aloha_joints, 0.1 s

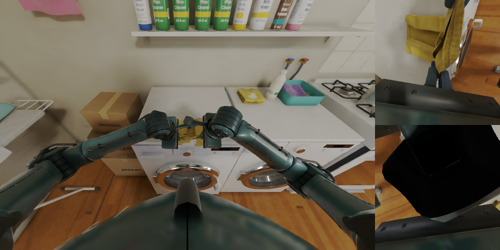R joints 42 24 -51 125 30 -104 -28, 438 -65 971, 50 14 -85, 86 -1 51, 4. L joints 52 28 -66 118 35 -89 -19, 455 43 939, 49 -18 -85, -87 1 -50, 6. Torso joints 428. Base. Head 0 45. Camera 111 0 1359, 71 0 -71, 0 -100 0
[0.909, 0.496, -1.160, 2.060, 0.615, -1.555, -0.331, 0.06, 0.726, 0.420, -0.889, 2.179, 0.516, -1.808, -0.480, 0.03, 0.428, 0.000, 0.000, 0.000, 0.000, 0.784]

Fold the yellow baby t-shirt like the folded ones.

[0.936, 0.476, -1.128, 1.992, 0.711, -1.570, -0.370, 0.06, 0.767, 0.389, -0.846, 2.095, 0.609, -1.838, -0.511, 0.01, 0.428, 0.000, 0.000, 0.000, 0.000, 0.784]
